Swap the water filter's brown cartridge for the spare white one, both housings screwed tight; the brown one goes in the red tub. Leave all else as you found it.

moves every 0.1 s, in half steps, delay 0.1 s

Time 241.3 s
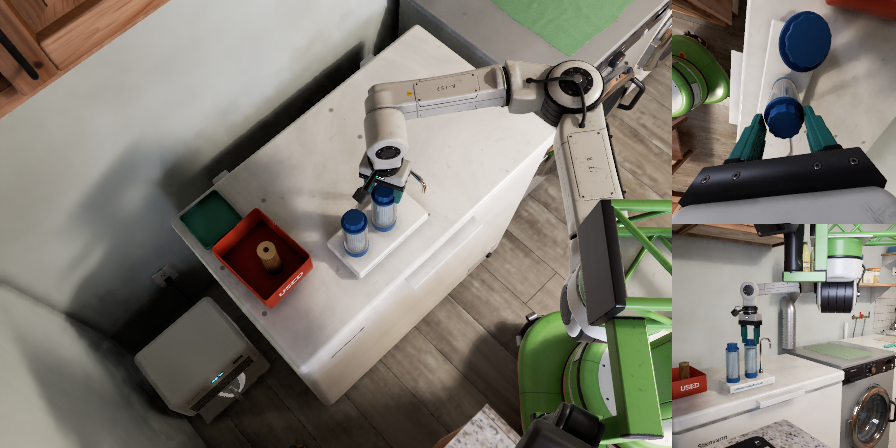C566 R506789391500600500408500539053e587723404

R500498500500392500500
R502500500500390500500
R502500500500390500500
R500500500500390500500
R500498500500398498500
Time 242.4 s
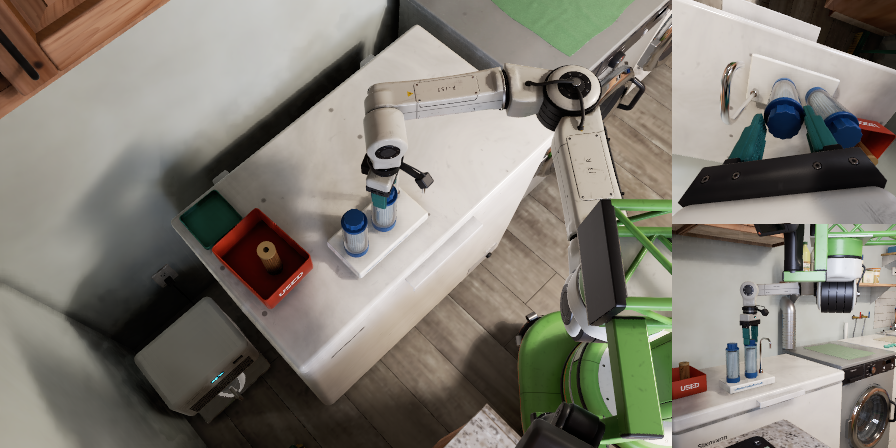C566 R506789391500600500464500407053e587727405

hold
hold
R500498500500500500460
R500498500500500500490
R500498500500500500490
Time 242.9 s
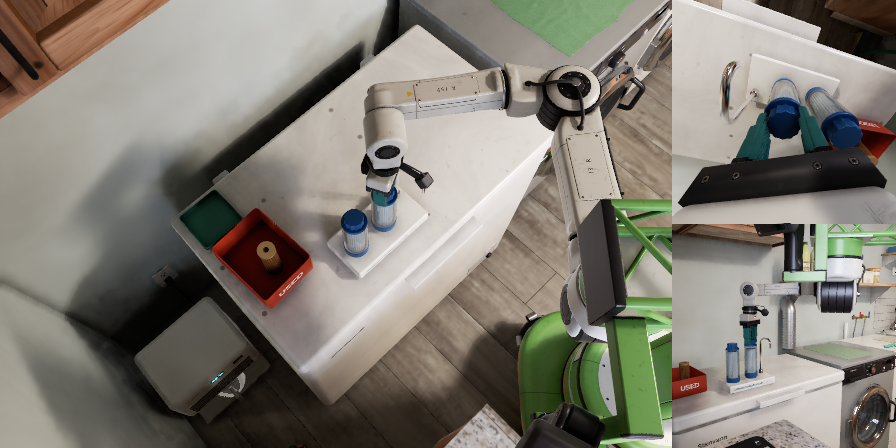C566 R506789391500600500464500407041e587727405

R500498500500508500490
R500498500500546500500
R500498500500588500500
R500498500500610500500
R500498500502614500500
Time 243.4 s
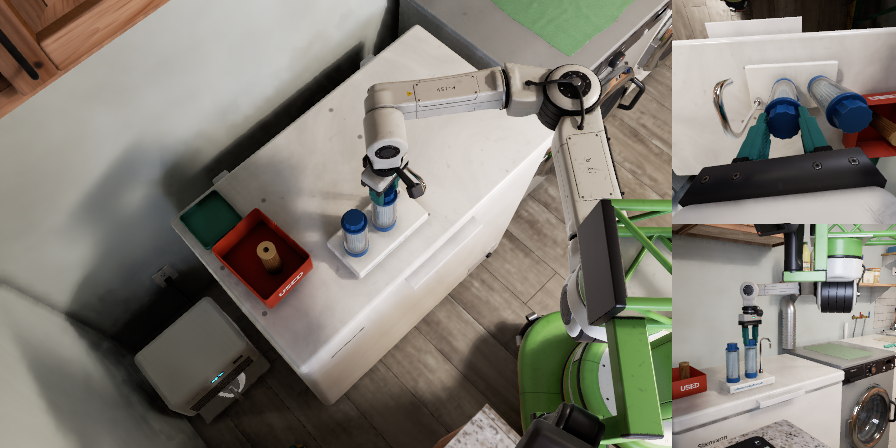C566 R506789391500600499428500430041e587726405

R500498500502614500500
R502500500502614500500
R502500500500614500500e502500500
R502500500500614500500
R502500500500614500500
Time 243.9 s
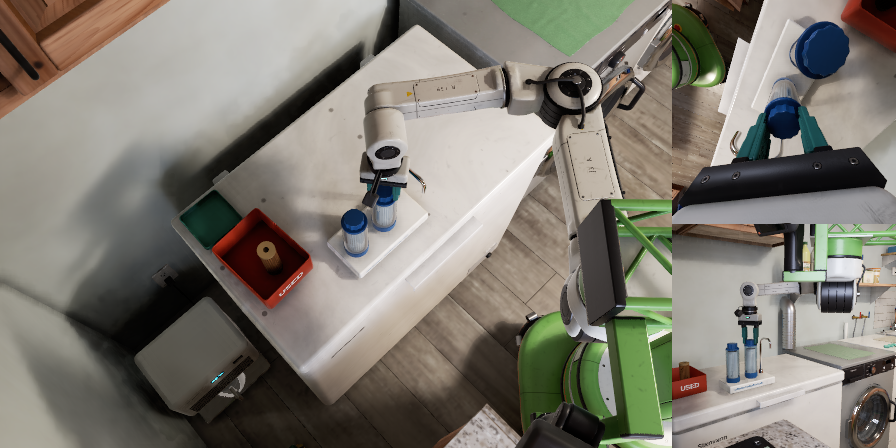C566 R506790391500600500404500527041e587725404

R502500500500614500500
R502500500500614500500
R502500500500614500500
R504500500500614500500
R504500500500614498500
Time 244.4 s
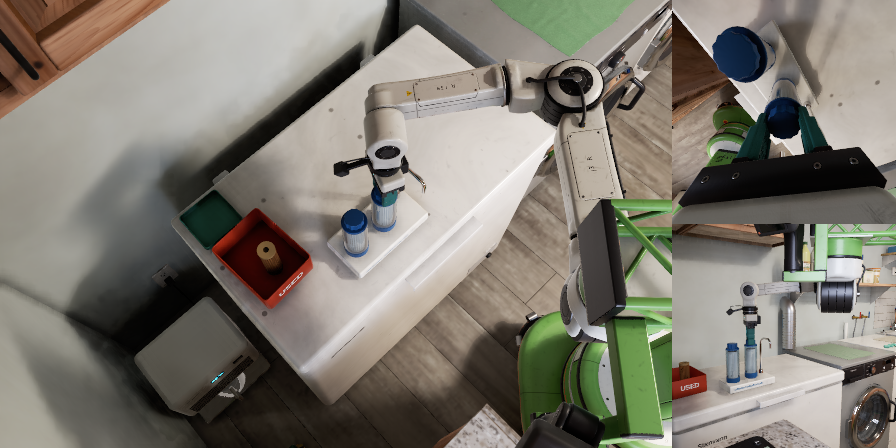C566 R505790391500600500475500597041e587722404

R504500500500614498500
R504500498500614498500
R504500498500614498500
R504500498500614498500
R504500498500614500500
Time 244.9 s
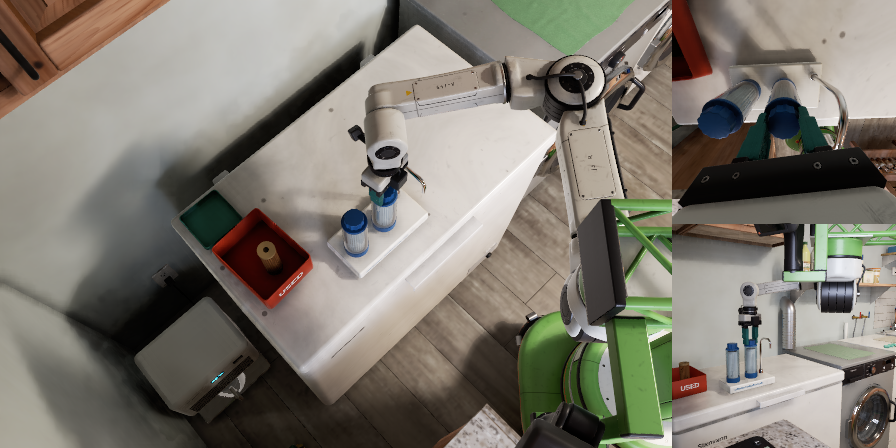C566 R506790391500600500571500570041e587719404

R502500498500614500500
R502500498498614500500
R502500498498614500500
R502500498498614500500e500490498
R502500498500614500500
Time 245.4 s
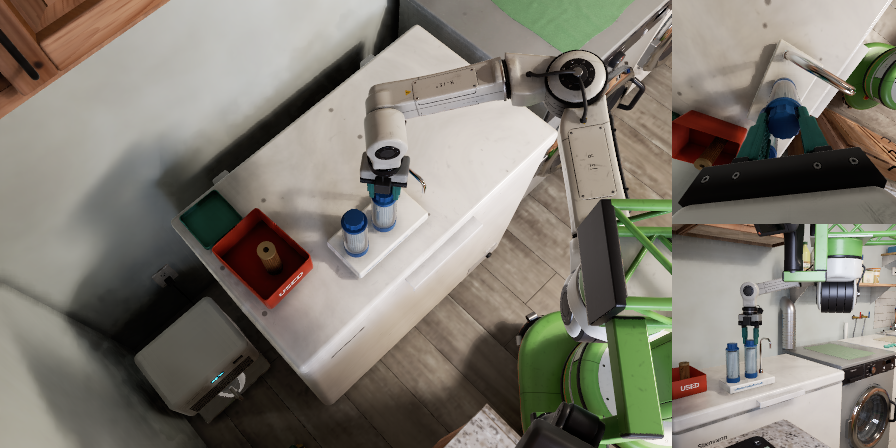C566 R506790391500600500596500474041e586714403

R502500498500614500500
R500500498500608500500
R500500498500568500500
R500500498500526500500
hold
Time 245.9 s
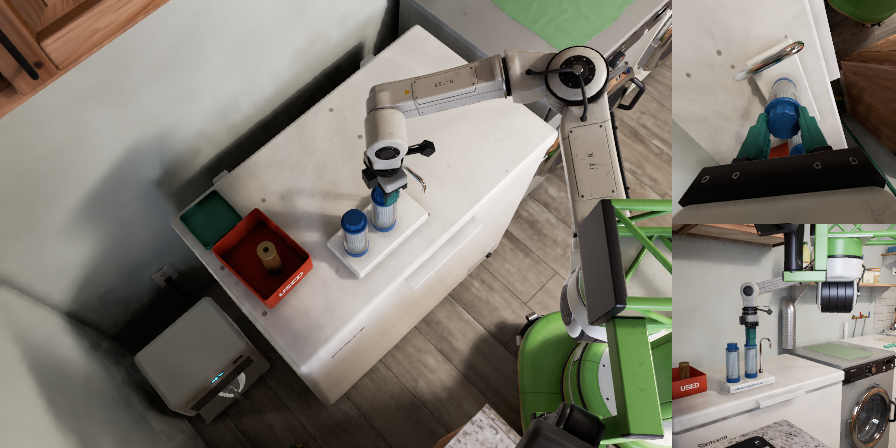C566 R506790391500600500546500411041e585710402

hold
R500498498500498500513
hold
hold
R500498498500500500500
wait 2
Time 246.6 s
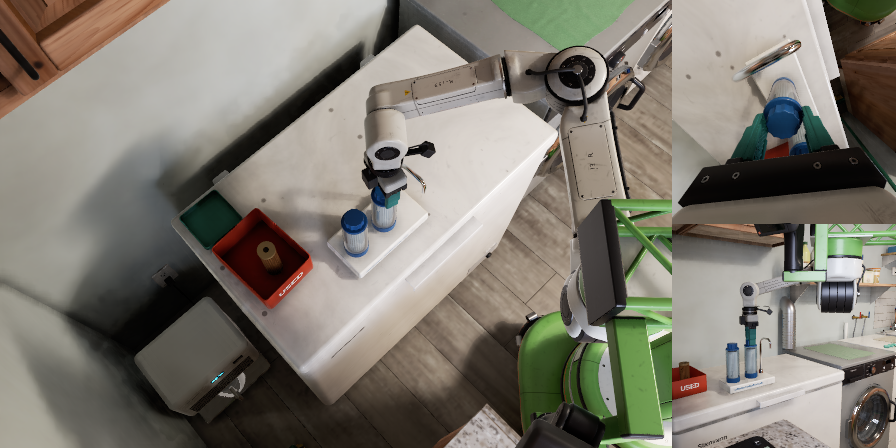C566 R506790391500600500546500411053e585710402

R500500500500492500500
R500500500500454500500
R500500500500414500500
R502500502500396500500
R502500502500392500500
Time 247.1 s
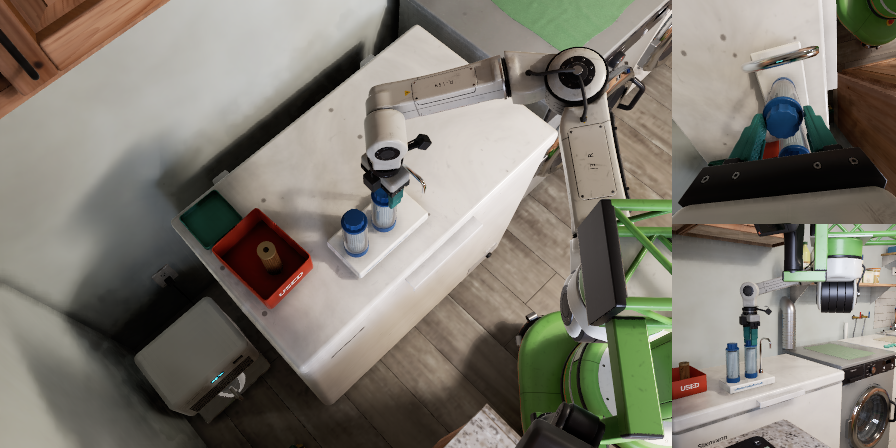C566 R506790391500600500571500430054e585712402

R500500500500390500500
R500498500500390500500
R500498500500390500500
R500500500500390500500e504522504
R500500500500390500500
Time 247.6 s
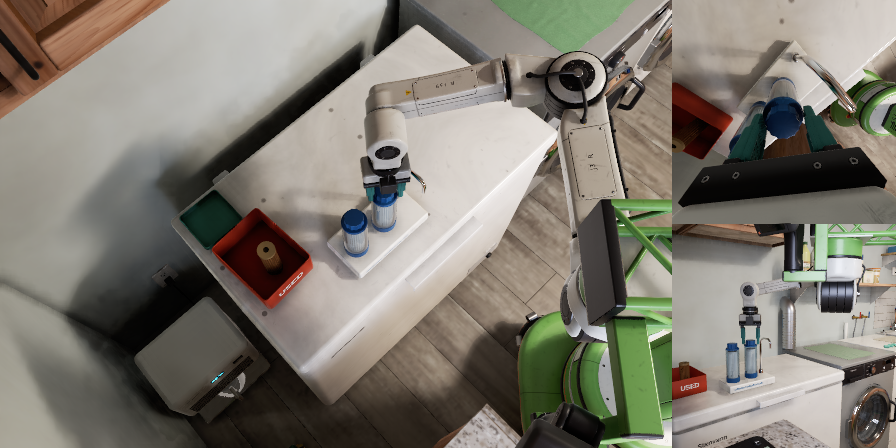C566 R506790391500600500597500522054e586716403

R502500500500390500500
R500498498500390500500
R500498498500390500500
R500500500500390500500
R500500500500392500500
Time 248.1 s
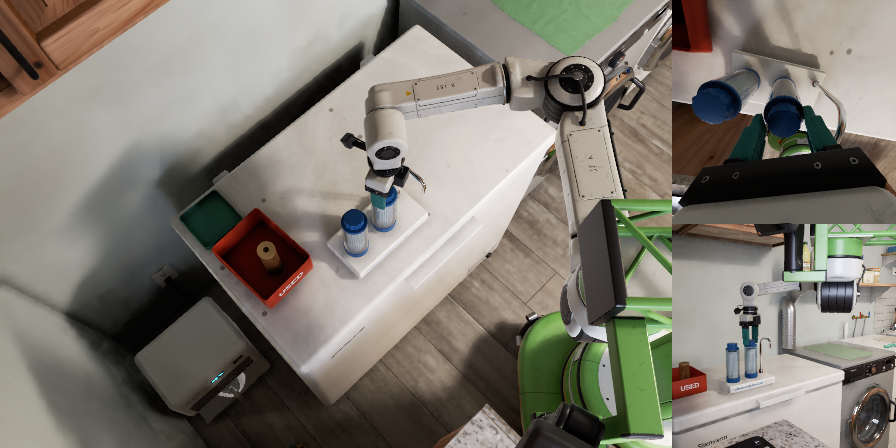C566 R506790391500600500533500594054e587720404

R500500500500392500500
R500498500500390500500
R500500500500390500500
R500500500500390500500
R500500500500390500500
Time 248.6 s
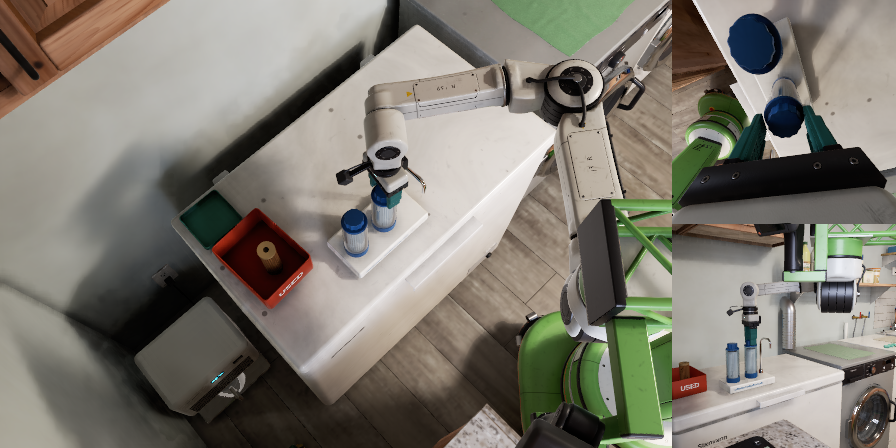C566 R506790391500600500438500579054e587723404

R500498500500390500500
R500498500500390500500
R500500500500390500500
R500500500500390500500
R500500500500390500500
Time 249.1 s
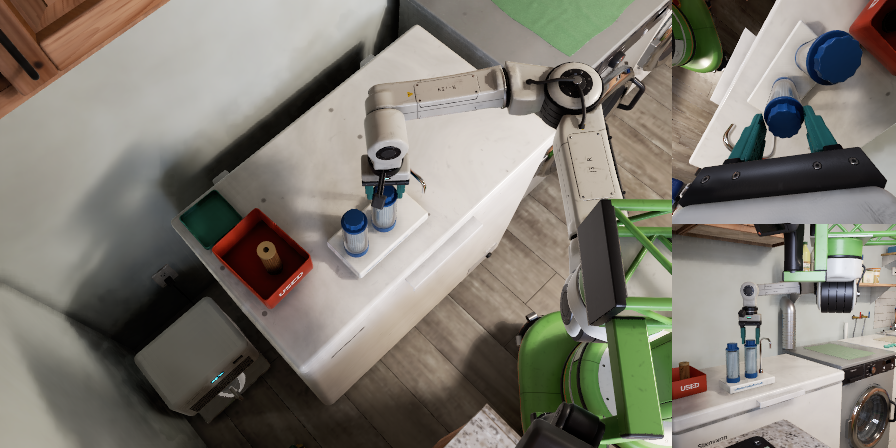C566 R506790391500600500401500489054e587725404

R502498500500390498500
R500498500500398498500
R500500498500436500500
R500500498500476500500
hold
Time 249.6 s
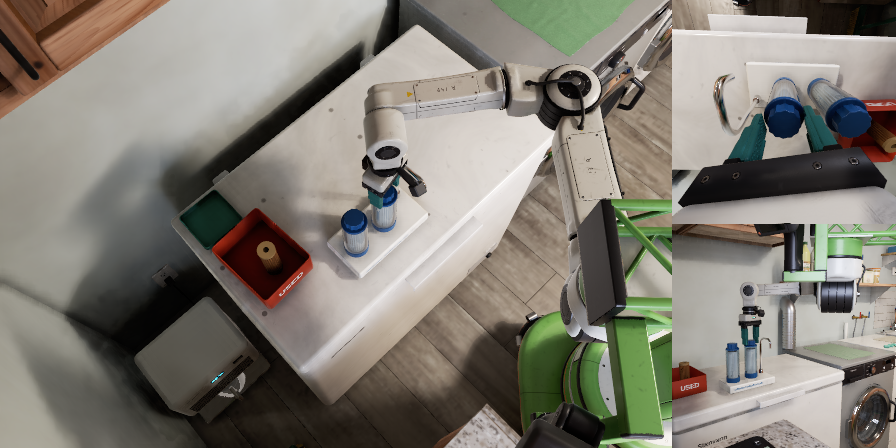C566 R506790391500600500444500417054e587726405

R500498500500500500460
R500500500500500500460
R500500500500500500460
R500500500500500500460
R500500500500500500460
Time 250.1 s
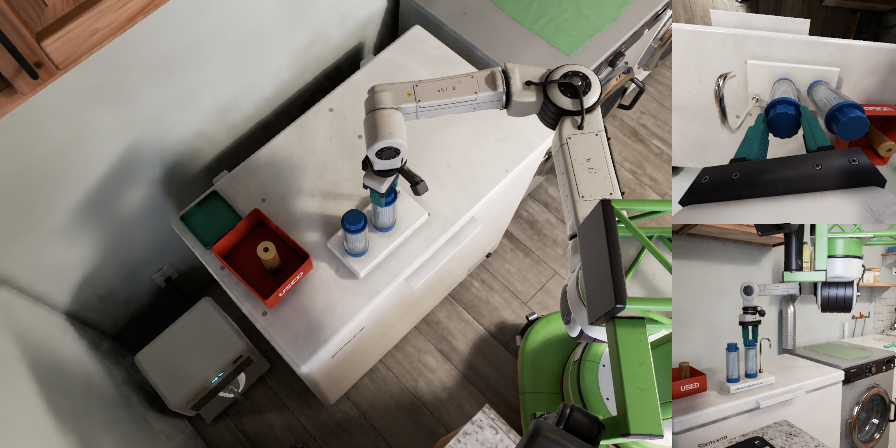C566 R506790391500600500446500416042e587726405

hold
R500500500500508500500e500506500
R500500500500548500500e500504500
R500500500500590500500
R500500500500610500500
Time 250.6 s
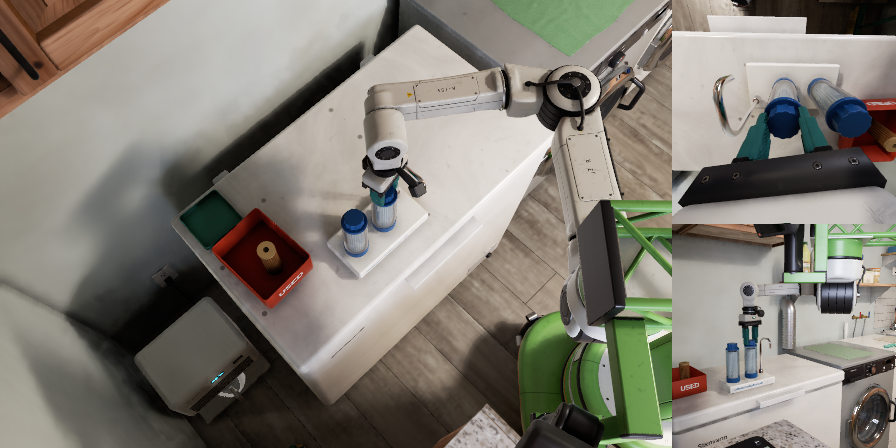C566 R506790391500600500435500424041e587727405

R500500500500612500500
R502500500500614500500
R502500500500614500500
R502500500500614500500
R502500500500614500500e502496500
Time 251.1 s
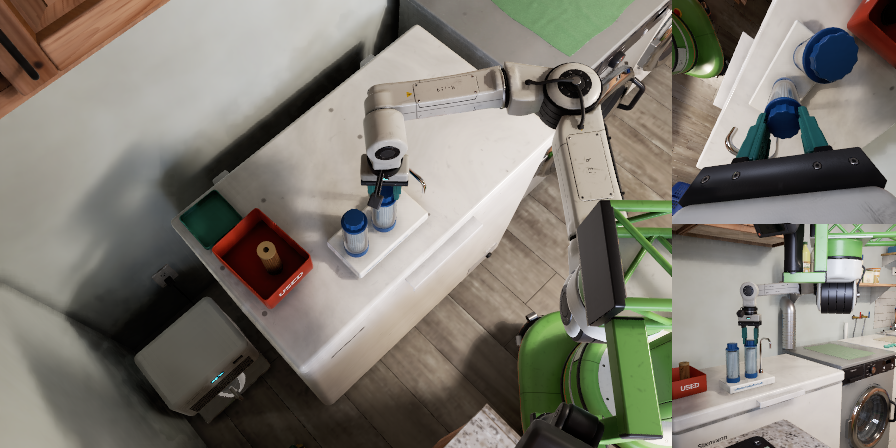C566 R506790391500600500401500516041e587725404

R502500500500614500500
R502500500500614500500
R502500500500614500500
R504500500500614500500
R504500500500614500500
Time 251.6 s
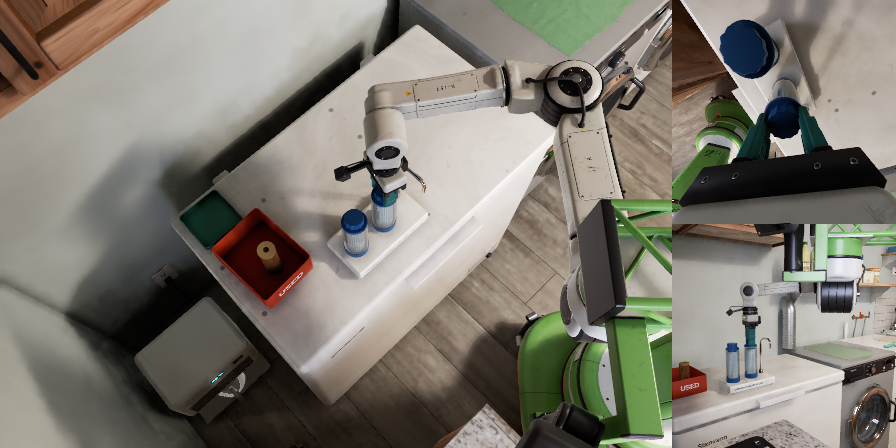C566 R505790391500600499455500589041e587723404

R504500500500614498500
R504500498500614498500
R504500498500614498500
R504500498500614498500e496490498
R504500498500614498500
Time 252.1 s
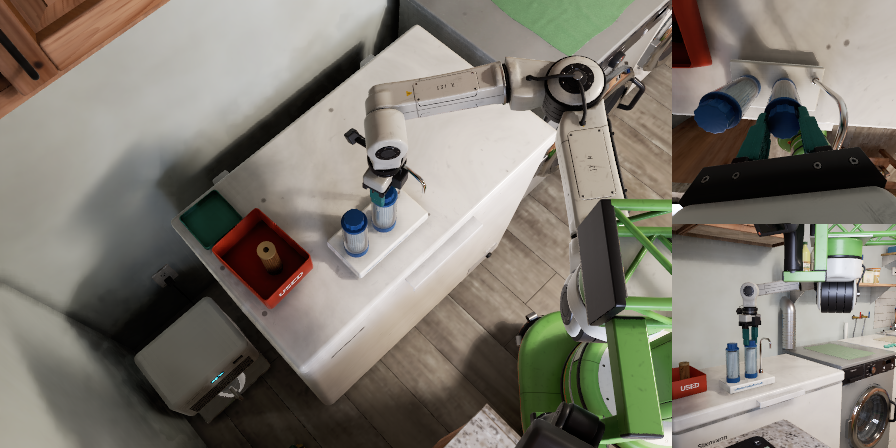C566 R505790391499600500563500578041e587719404

R502500498500614498500
R502500498500614498500
R502500498498614500500
R502500498498614500500
R502500498500614500500
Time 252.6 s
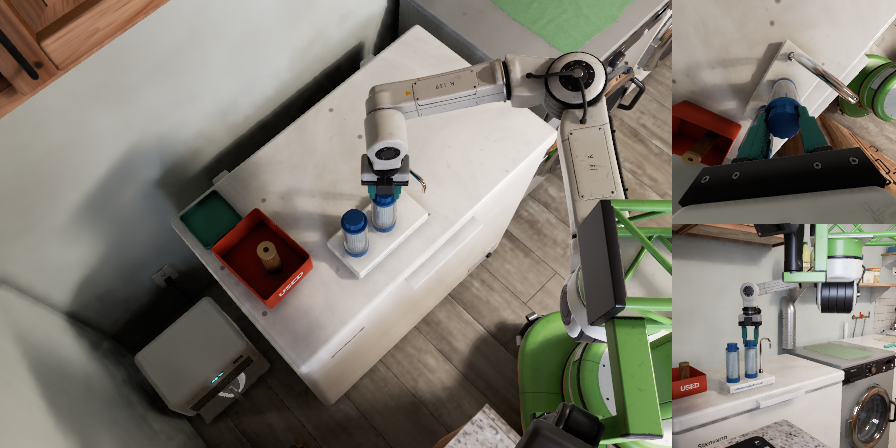C566 R506790391500600500599500485041e586715403

R502500498500608500500
R500500498500568500500e498496500
R500500498500526500500
hold
hold
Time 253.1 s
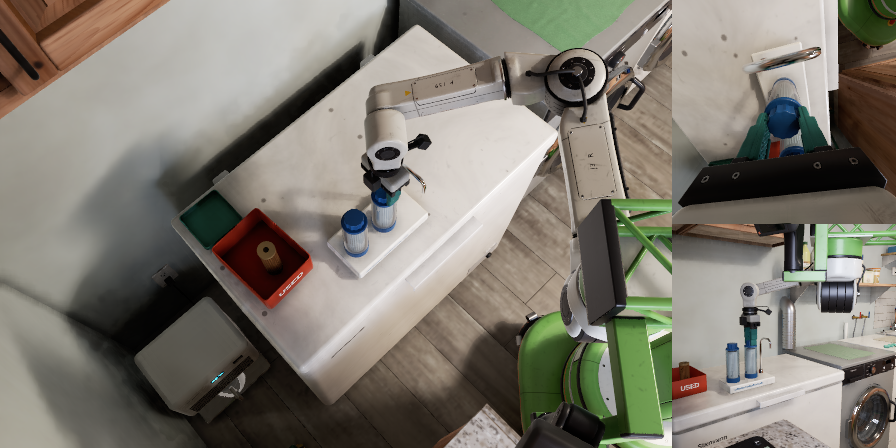C566 R506790391500600500564500424041e585713402

R500500498500500500513
hold
hold
hold
hold
hold
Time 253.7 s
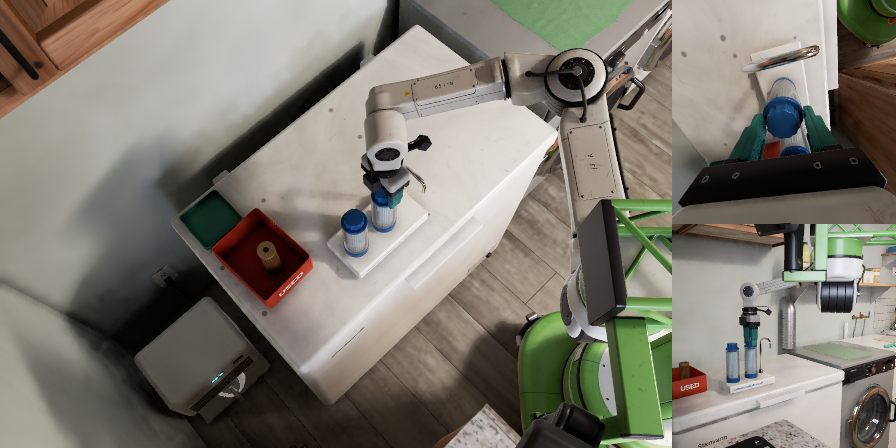C566 R506791391500600500564500423053e585713402

R502500500500492500500
R502500500500456500500
R500498500500416500500
R500498500500396500500
R500498502500394500500
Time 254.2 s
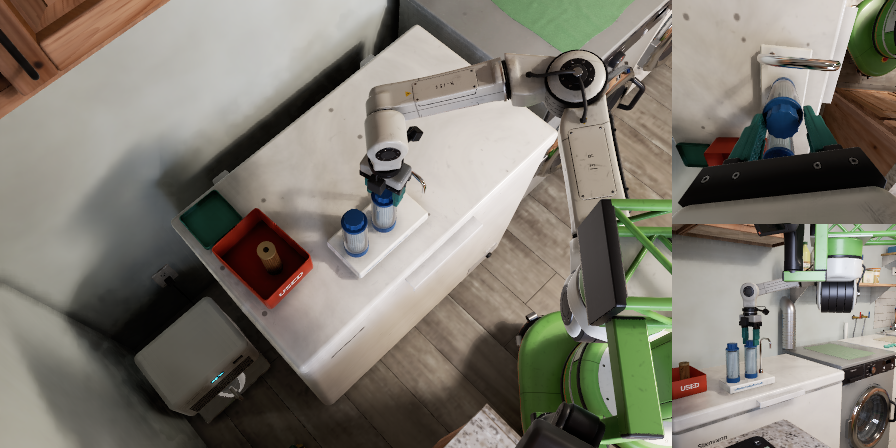C566 R506790391500600500589500455054e586714403

R500500500500394500500
R500500500500392500500
R500500500500392500500
R500500500500394500500
R500500500500394500500
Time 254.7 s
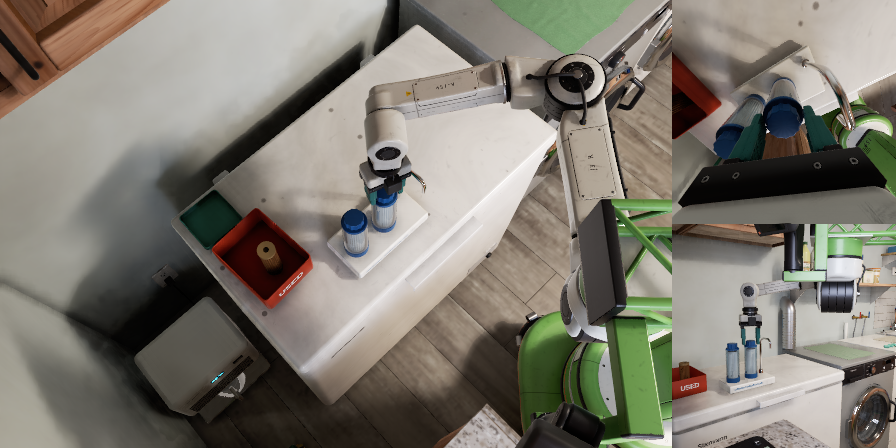C566 R506791391500600500587500549054e586718403

R500498500500392500500
R500498500500392500500
R500500500500394500500
R500500500500394500500
R500500498500394500500
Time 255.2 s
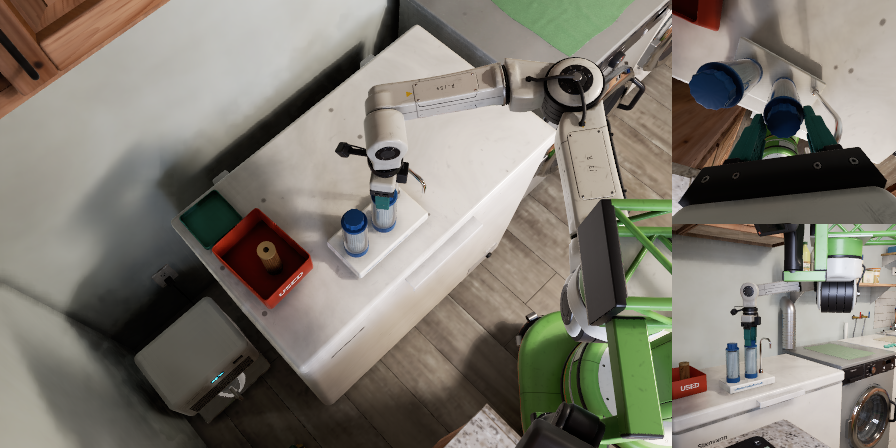C566 R506790391500600500518500598054e587721404

R500498498500392500500
R500498500500392500500
R502500500500394500500e504520502
R502500500500394500500
R500500500500392500500
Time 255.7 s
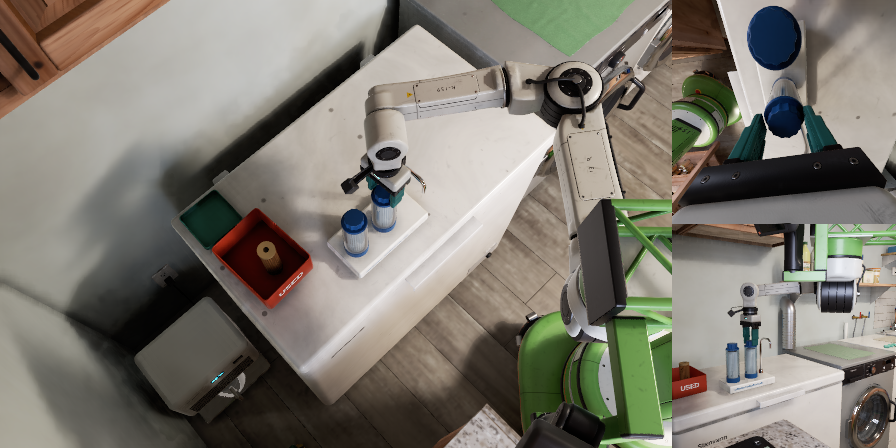C566 R506791391500600500422500562054e587724404

R500498500500392500500
R500500500500394500500
R500500500500394500500
R500500500500392500500
R500500500500400500500
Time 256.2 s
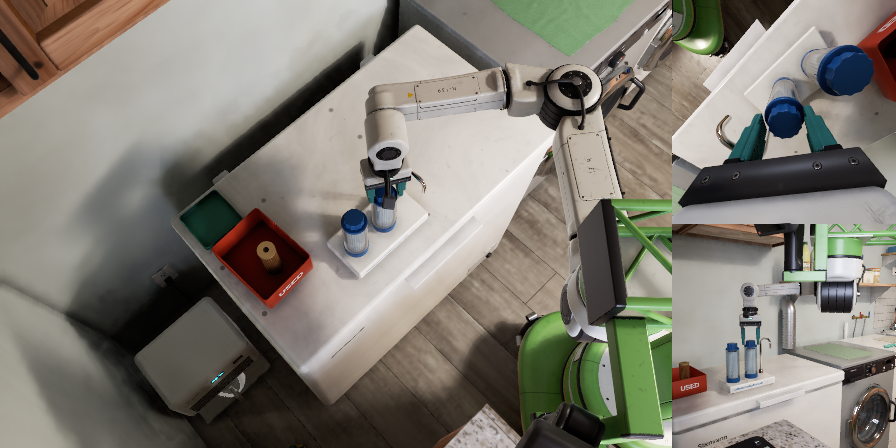C566 R506790391500600500405500469054e587726405

R500500500500438500500
R500498500500476500500
hold
R500498500500500500460
R500500498500500500460
R500500498500500500460
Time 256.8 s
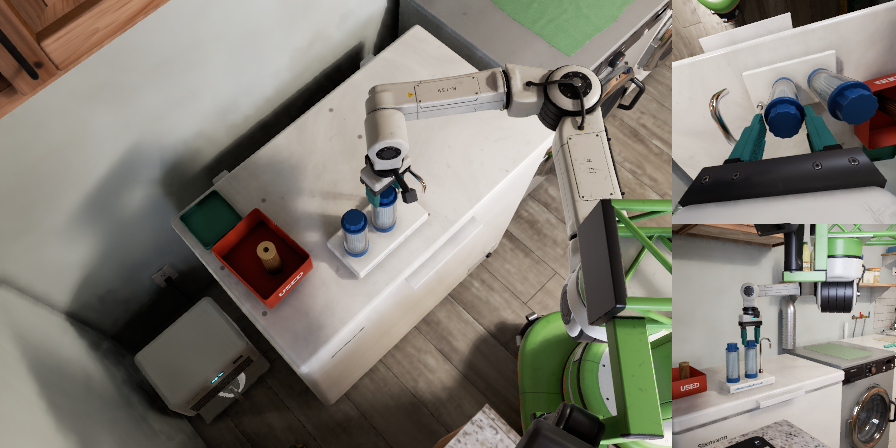C566 R506790391500600500423500436054e587727405

hold
R500500500500500500460
R500500500500500500460
R500500500500508500490
R500500500500546500490
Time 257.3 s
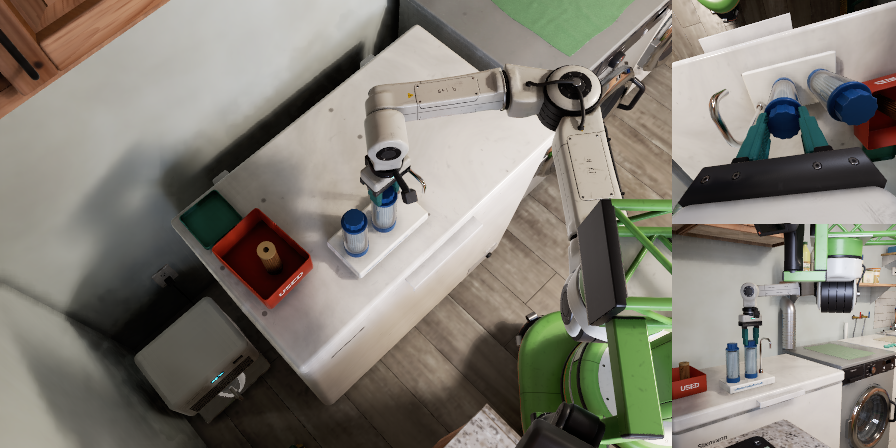C566 R506790391500600500423500436041e587727405

R500500500500588500490
R500500500500608500500
R502500500500612500500
R502500500500612500500
R502500500500612500500
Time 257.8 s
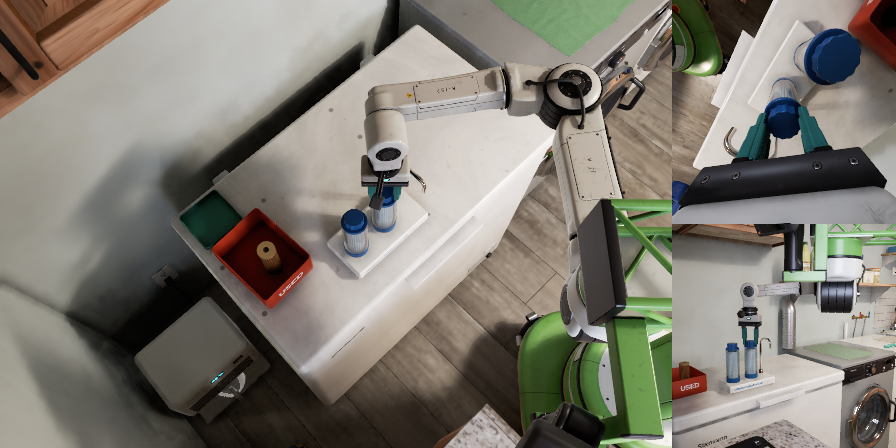C566 R506791391500600500401500514041e587725404

R502500500500614500500
R502500500500614500500
R504500500500612500500
R504500500500612500500
R504500500500612500500e504500500
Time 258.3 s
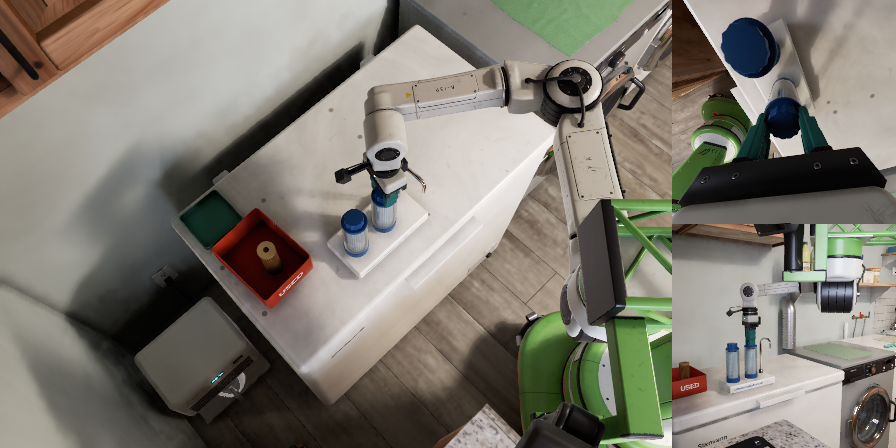C566 R505791391500600500461500592041e587723404

R504500500500612500500
R504500500500614500500
R504500498500614500500
R504500498498612500500
R504500498498612500500
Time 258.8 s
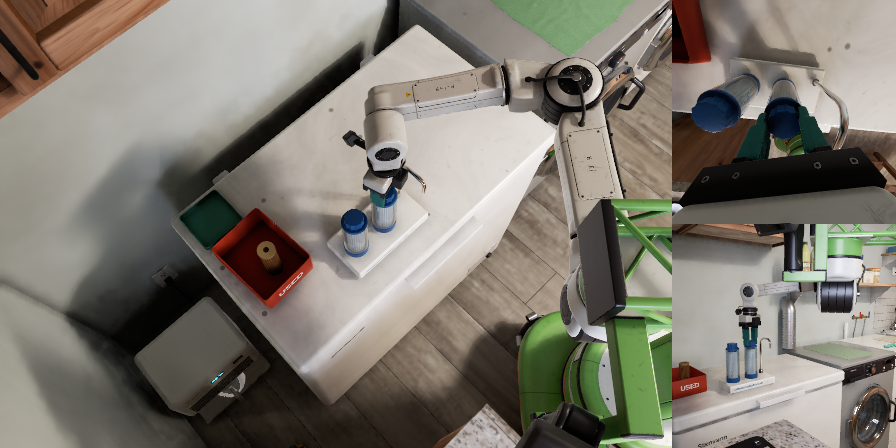C566 R505791391500600500551500586041e587721404

R504500498498612500500
R504500498498612500500
R502500496498612500500
R502500496498614500500
R502500496500614500500
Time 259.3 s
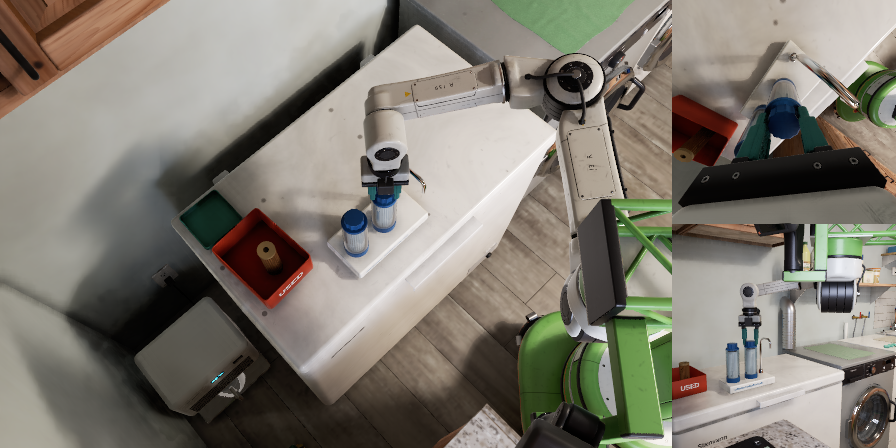C566 R506791392500600500600500491041e586717403

R502500498500606500500
R502500498500568502500
R502500500498530500500
R502500500
hold
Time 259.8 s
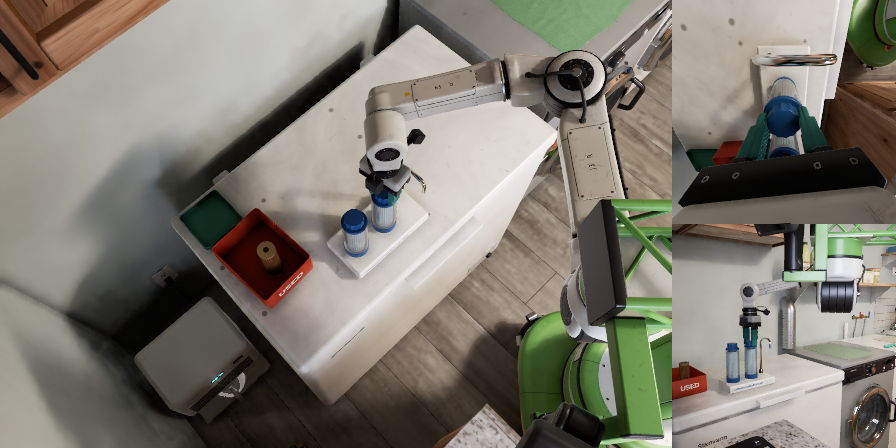C566 R506791391500600500579500438041e585714403

hold
R502500500500508500522
hold
hold
hold
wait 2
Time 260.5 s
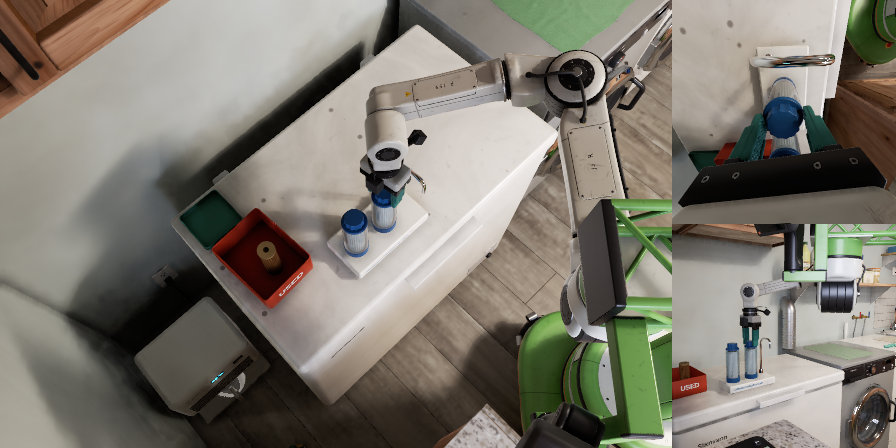C566 R506791391500600500577500436058e586714403

R500484500500498500500
R500458500500492500500
R508434495500486500508
R522422482500478500500
R535424467500472500500
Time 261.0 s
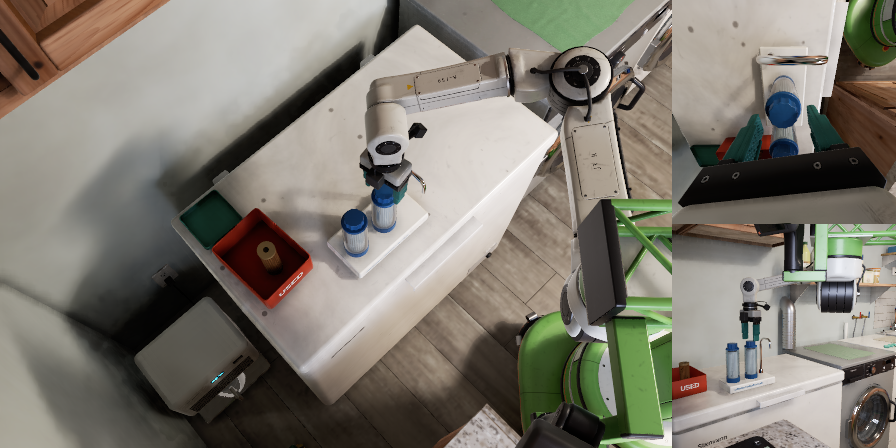C566 R506783391500600500580500440063e587710402

R550438452500470498500
R559450443500470498500e551492494
R561454439500470500500e550510498
R555460446498472500500e544508498
R544466457498478498500
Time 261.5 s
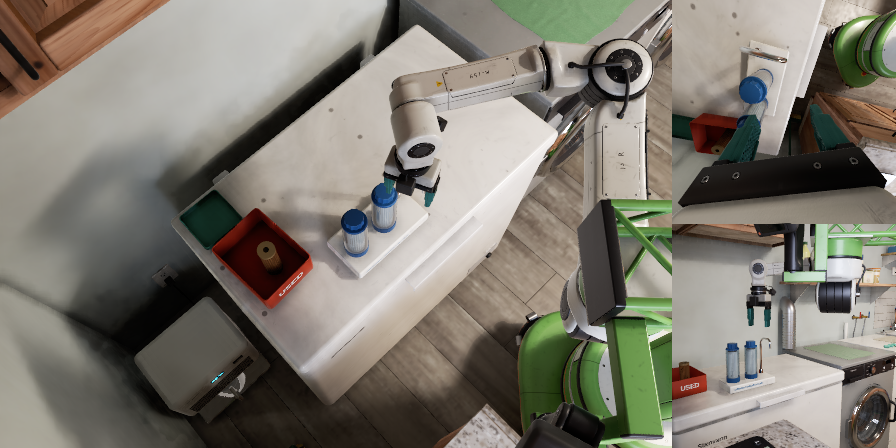C566 R518768380500600501592500461071e599704399

R528480472498486498500
R513490489500494500500
hold
R500500500
hold
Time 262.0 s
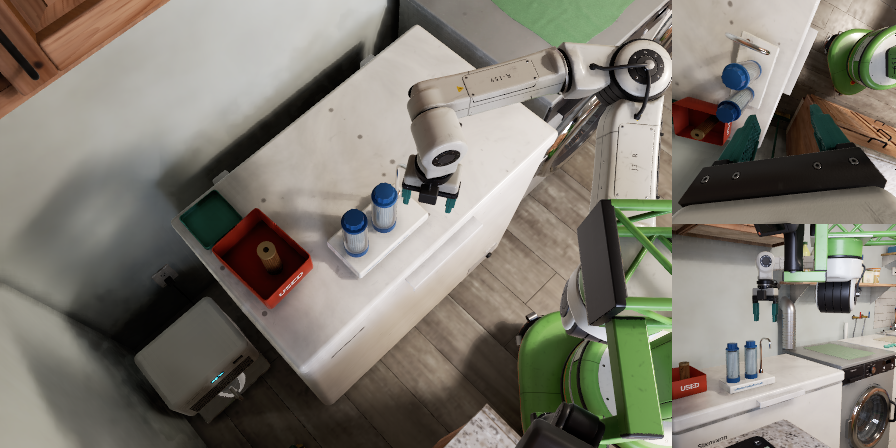C566 R526762372500600500597500474071e604703398

hold
hold
hold
hold
hold
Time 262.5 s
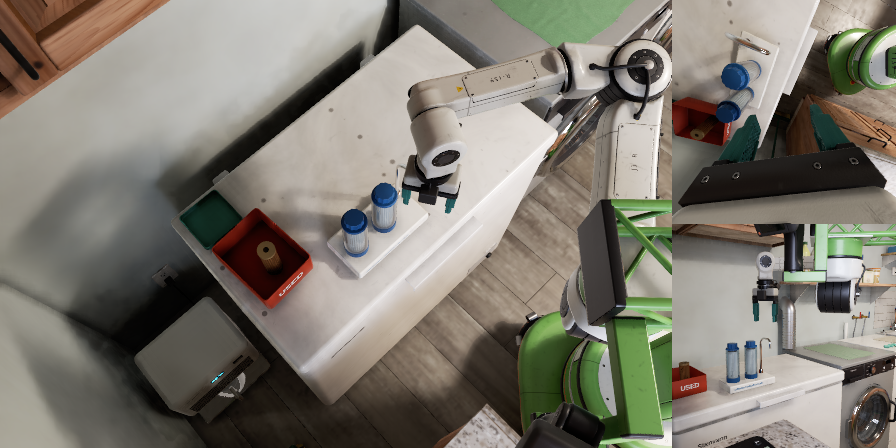C566 R526762372500600500597500474071e604703398

hold
hold
hold
hold
hold
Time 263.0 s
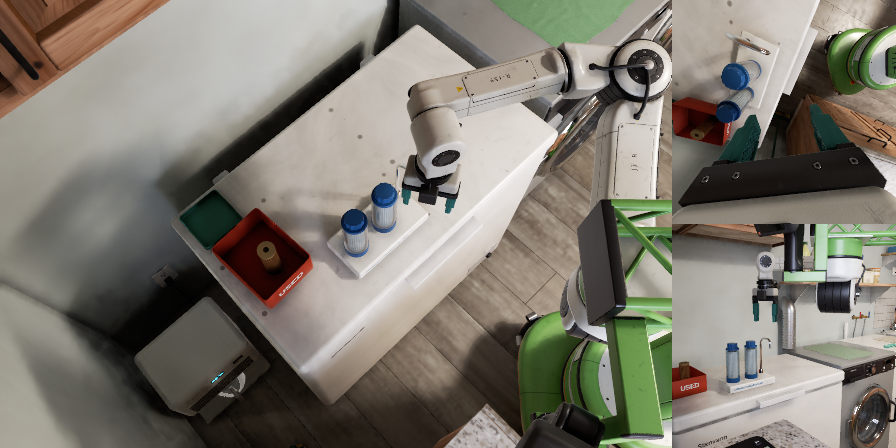C566 R526762372500600500597500474071e604703398

done
